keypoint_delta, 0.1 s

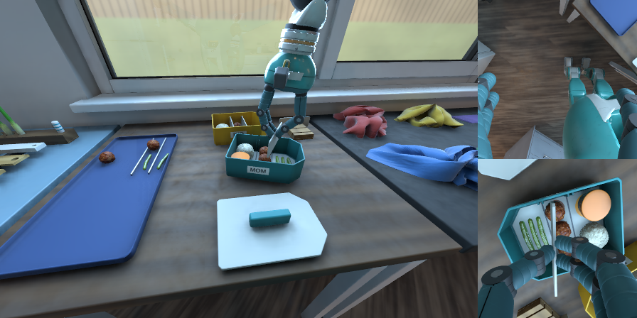R 82 157 332, -10 99 2, -92 -10 38, 0, tips 0 -10 145, 12 5 146, -12 4 147. L -303 -160 -126, 0 100 0, 70 0 72, 126, tips 0 75 145, 12 -74 147, -12 -74 147. Base. Head -46 36. Camera 265, 0 58 81, 100 0 0

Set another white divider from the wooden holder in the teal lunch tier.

R500505500500500500500500500t500515493i500485492m500487494 L500500500 B500500500
